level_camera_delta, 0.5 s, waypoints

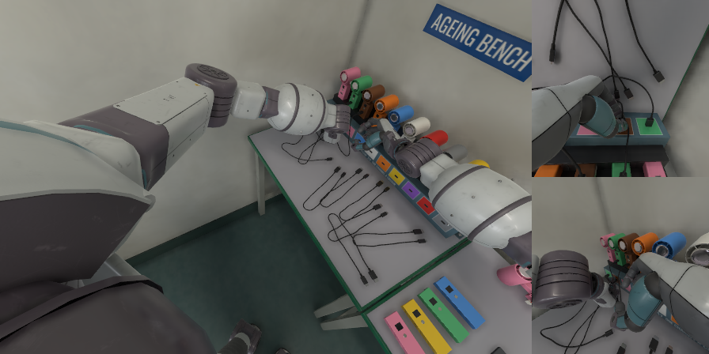R 327 605 594, -57 70 43, 49 -13 86, 20, tips 24 30 133, 25 87 135, 8 54 92. L 311 696 770, 42 25 87, 3 -96 26, 0, tips 23 -47 153, 25 -68 155, 9 -56 79. Base. Camera 743, 0 82 57, 100 0 0

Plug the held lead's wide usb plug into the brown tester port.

R501502501500500500501t500500500i500500500m500500501 L500500500500501500500t503464484i507535482m500500500 B500500500
